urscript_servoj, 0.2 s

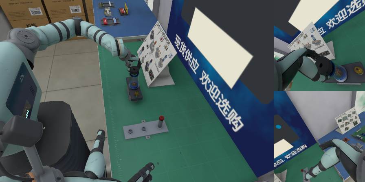R joints -3 93 54 129 -108 90 -89, 363 -303 528, 44 75 -48, 71 -63 -33, 81, tips 13 -10 103, 18 89 104, 3 90 105. L joints 57 65 -56 112 77 -107 122, 507 281 203, 0 1 -100, -87 -50 0, 48, tips 13 -8 105, 20 -69 105, 5 -68 105. Torso joints 312. Base. Camera 352 -412 801, 17 65 -74, 98 -22 3
servoj([-0.0595, 1.6185, 0.9481, 2.2479, -1.8923, 1.5792, -1.5597]) # right
rq_move(0) # right
set_thumb([0.013, -0.010, 0.103]) # right
set_index([0.018, 0.089, 0.104]) # right
set_middle([0.003, 0.090, 0.105]) # right
servoj([1.0032, 1.1361, -0.9749, 1.9623, 1.3397, -1.8678, 2.1252]) # left
rq_move(103) # left
set_thumb([0.013, -0.008, 0.105]) # left
set_index([0.020, -0.069, 0.105]) # left
set_middle([0.005, -0.068, 0.105]) # left
set_torso([0.312])
set_base([0.000, 0.000, 0.0000])

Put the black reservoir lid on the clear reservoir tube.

servoj([0.9928, 1.1311, -0.9779, 1.9563, 1.3214, -1.8556, 2.1202]) # left
rq_move(150) # left
set_thumb([0.014, -0.021, 0.103]) # left
set_index([0.019, -0.062, 0.105]) # left
set_middle([0.005, -0.063, 0.104]) # left
set_base([0.000, 0.000, 0.0001])
